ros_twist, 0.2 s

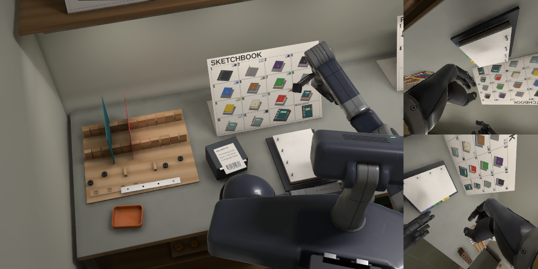R 621 17 289, -10 -65 -75, 73 47 -50, 9, tips 15 30 124, 15 64 126, 6 44 74, -10 40 66, -21 39 60. L 533 7 165, 82 54 18, -36 24 90, 11, tips 13 -33 124, 23 -58 125, 4 -60 126, -10 -41 61, -22 -40 55. Base. Camera -494 141 1422, 61 18 -77, 23 -97 -4

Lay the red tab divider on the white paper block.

right_twist: {linear: {x: 0.000, y: 0.002, z: 0.000}, angular: {x: 0.00, y: 0.00, z: 0.00}}
right_gripper: {position: 0.009}
right_thumb: {thumb_x: 0.000, thumb_y: 0.000, thumb_z: 0.000}
right_index: {index_x: 0.000, index_y: 0.000, index_z: 0.000}
right_middle: {middle_x: 0.000, middle_y: 0.000, middle_z: 0.000}
right_ring: {ring_x: 0.000, ring_y: 0.000, ring_z: 0.000}
right_little: {little_x: 0.000, little_y: 0.000, little_z: 0.000}
left_twist: {linear: {x: -0.017, y: 0.203, z: 0.108}, angular: {x: -0.34, y: -0.01, z: 0.00}}
left_gripper: {position: 0.011}
left_thumb: {thumb_x: 0.006, thumb_y: -0.003, thumb_z: 0.000}
left_index: {index_x: 0.004, index_y: -0.006, index_z: -0.001}
left_middle: {middle_x: 0.006, middle_y: 0.001, middle_z: -0.005}
left_ring: {ring_x: 0.000, ring_y: 0.005, ring_z: 0.016}
left_little: {little_x: -0.001, little_y: 0.001, little_z: 0.006}
cmd_vel: {linear: {x: 0.000, y: 0.000}, angular: {z: 0.00}}
